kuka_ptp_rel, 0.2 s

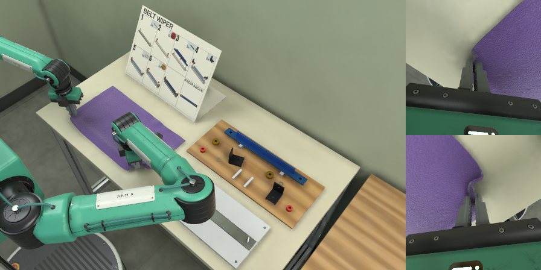R joints 93 43 -104 124 -96 78 -64, 454 -150 19, 1 1 -100, -56 -83 -2, 8. L joints 86 55 -97 126 -98 83 -73, 451 220 17, 0 0 -100, 57 -82 0, 4. Torso joints 592. Base. Camera 63 -837 1131, 45 42 -79, 67 -74 -1

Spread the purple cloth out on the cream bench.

R: PTP_REL {A1 0.06, A2 0.13, A3 0.03, A4 0.19, A5 0.02, A6 0.05, A7 0.05}
R: GRIP(5.8)
L: GRIP(0.0)
